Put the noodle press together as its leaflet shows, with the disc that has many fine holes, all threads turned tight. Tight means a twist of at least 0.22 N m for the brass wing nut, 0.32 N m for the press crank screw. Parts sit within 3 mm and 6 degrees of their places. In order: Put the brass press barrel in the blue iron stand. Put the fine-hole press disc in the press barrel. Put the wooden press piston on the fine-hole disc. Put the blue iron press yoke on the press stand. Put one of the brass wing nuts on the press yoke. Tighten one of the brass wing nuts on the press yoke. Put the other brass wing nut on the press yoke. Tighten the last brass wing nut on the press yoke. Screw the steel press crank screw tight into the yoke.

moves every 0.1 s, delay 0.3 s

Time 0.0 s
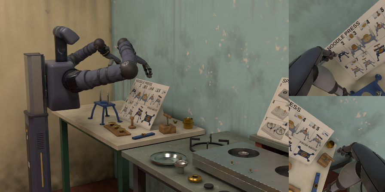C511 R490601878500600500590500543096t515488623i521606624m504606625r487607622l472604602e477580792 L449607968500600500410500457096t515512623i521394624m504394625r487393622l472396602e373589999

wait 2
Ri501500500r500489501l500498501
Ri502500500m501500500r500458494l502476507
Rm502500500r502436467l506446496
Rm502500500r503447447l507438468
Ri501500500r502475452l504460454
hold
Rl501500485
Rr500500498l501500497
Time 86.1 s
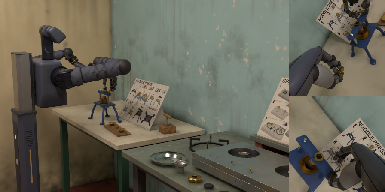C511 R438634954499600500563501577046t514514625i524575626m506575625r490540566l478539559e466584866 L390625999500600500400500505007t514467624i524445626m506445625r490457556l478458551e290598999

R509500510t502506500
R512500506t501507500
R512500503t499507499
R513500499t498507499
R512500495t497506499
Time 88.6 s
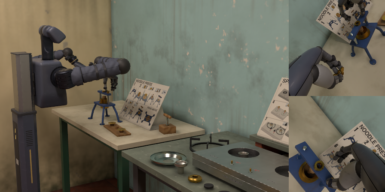C511 R441634960499600499563501577048t518512625i524575626m506575625r490540566l478539559e466585870 L390625999500600500400500505007t514467624i524445626m506445625r490457556l478458551e290598999

Rt497508499 Lt503489497
Rt496506499
Rt496505499
R502500499t496503500
R505500497t496501500
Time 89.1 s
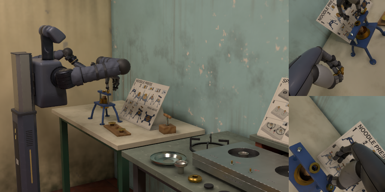C511 R443634960500600500564501577040t519521624i524575626m506575625r490540566l478539559e466585869 L389625999500600500400500505007t515467624i524445626m506446625r490457556l478458551e290598999

R509500495t496500500
R509500492t495500500
R507500489t495499500
R503500487t495498500
R498501486t496496500 Lt501488497
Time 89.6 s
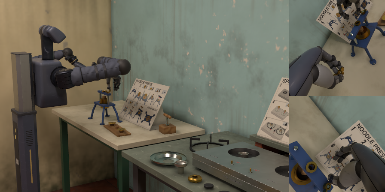C511 R446634958500600500564500577038t517522624i524575626m506575625r490540566l478539559e467585866 L390625999500600500400500505007t515467624i524445626m506446625r490457556l478458551e290598999

R494501488t496495500e501496492
R491500490
R489500494t498493501
R487500497t500493501
R487500502t502493501
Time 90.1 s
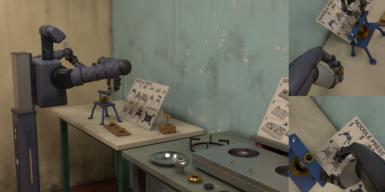C511 R445634953500600500564500577037t512523624i524575626m506575625r490540566l478539559e467585862 L390625999500600500400500505007t514467625i524445626m506446625r490457556l478458551e290598999

R488500506t504495501
R490500509
R493499511t506498500
R498499513t506500500
R502500513t507502500
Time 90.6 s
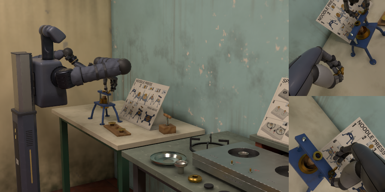C511 R439634953500600500563501577044t510516625i524575626m506575625r490540566l478539559e467584864 L390625999500600500400500505007t514467625i524445626m506446625r490457556l478458551e290597999

R505500510t506504500
R507499507500502500500t505506500
R510499503500509500500t503508500
R513500499500516499500t502509499
R515500497500519499500t500510499
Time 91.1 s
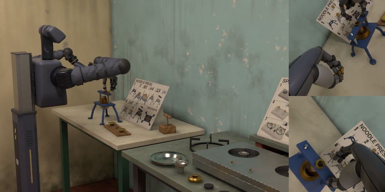C511 R439634959499600499564501577048t516512625i524575626m506575625r490540566l478539559e466584870 L390625999500600500400500505007t514467625i524445626m506446625r490457556l478458551e290597999

R515500495500520499500t498510499e498494504
R516500493500520499500t497512499e498494503
R516500491500519499500t495513499e498496503
R516500491500517500500t493515498
R515500490500515500500t491517498
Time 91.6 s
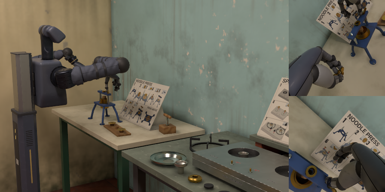C511 R445634957499600500583501555048t521512625i524575626m506575625r490540566l478539559e465583873 L389625999500600500400500505007t514467625i524445626m506446625r490457556l478458551e290597999

R512500492500510499500t490520498
Rt487523497
Rt486525496
R510500496t485526496
Rt486527496
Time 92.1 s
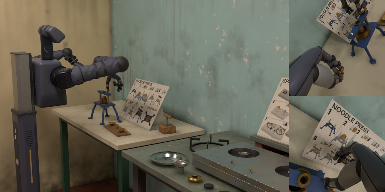C511 R447634955499600500594501534051t525509625i524575626m506575625r490540566l478539559e464582874 L389625999501600500400501505007t514467625i524445626m506446625r490457556l478458551e290598999

Rt485529495 Li499508497m500504498
Rt484530494
Rt483531493
Rt483532493
Rt482533492
